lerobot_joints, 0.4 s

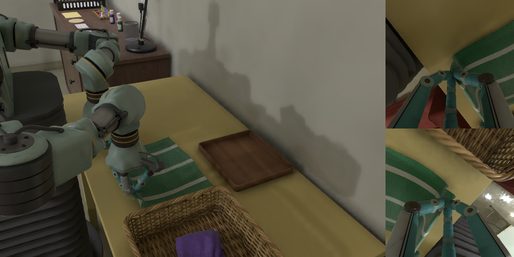R joints 112 80 -119 132 -122 99 18, 326 -377 65, 0 0 -100, -100 -6 0, 4, tips 0 -20 144, 3 -2 146, -7 -1 147. L joints 81 -12 -85 101 -139 121 74, 312 -156 65, -1 0 -100, 100 6 -1, 3, tips 0 18 144, 6 1 146, -4 2 147. Torso joints 255. Base. Camera 191 -984 634, 37 76 -53, 91 -42 3
{"right_j1.pos": 112.3, "right_j2.pos": 79.9, "right_j3.pos": -118.5, "right_j4.pos": 132.4, "right_j5.pos": -122.3, "right_j6.pos": 99.3, "right_j7.pos": 17.7, "right_grip.pos": 3, "right_thumb_x.pos": 0.0, "right_thumb_y.pos": -19.7, "right_thumb_z.pos": 144.3, "right_index_x.pos": 2.9, "right_index_y.pos": -1.8, "right_index_z.pos": 145.9, "right_middle_x.pos": -6.9, "right_middle_y.pos": -0.8, "right_middle_z.pos": 146.7, "left_j1.pos": 81.1, "left_j2.pos": -11.9, "left_j3.pos": -85.4, "left_j4.pos": 101.3, "left_j5.pos": -138.8, "left_j6.pos": 121.3, "left_j7.pos": 74.0, "left_grip.pos": 2, "left_thumb_x.pos": 0.0, "left_thumb_y.pos": 18.0, "left_thumb_z.pos": 143.9, "left_index_x.pos": 5.8, "left_index_y.pos": 0.5, "left_index_z.pos": 146.4, "left_middle_x.pos": -3.9, "left_middle_y.pos": 1.9, "left_middle_z.pos": 146.8, "t1.pos": 254.8, "forward.pos": 0.0, "left.pos": 0.0, "turn_left.pos": 0.0}

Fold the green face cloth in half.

{"right_j1.pos": 115.9, "right_j2.pos": 69.3, "right_j3.pos": -113.3, "right_j4.pos": 117.5, "right_j5.pos": -114.9, "right_j6.pos": 105.2, "right_j7.pos": 9.6, "right_grip.pos": 16, "right_thumb_x.pos": 0.0, "right_thumb_y.pos": -4.1, "right_thumb_z.pos": 136.7, "right_index_x.pos": -23.5, "right_index_y.pos": -14.0, "right_index_z.pos": 124.1, "right_middle_x.pos": 22.9, "right_middle_y.pos": -12.6, "right_middle_z.pos": 124.2, "left_j1.pos": 90.3, "left_j2.pos": -9.2, "left_j3.pos": -81.9, "left_j4.pos": 89.4, "left_j5.pos": -131.4, "left_j6.pos": 121.5, "left_j7.pos": 60.2, "left_grip.pos": 16, "left_thumb_x.pos": 0.0, "left_thumb_y.pos": 3.3, "left_thumb_z.pos": 136.4, "left_index_x.pos": -21.9, "left_index_y.pos": 12.6, "left_index_z.pos": 124.0, "left_middle_x.pos": 25.7, "left_middle_y.pos": 14.7, "left_middle_z.pos": 122.5, "t1.pos": 254.9, "forward.pos": 0.1, "left.pos": 0.1, "turn_left.pos": 0.0}
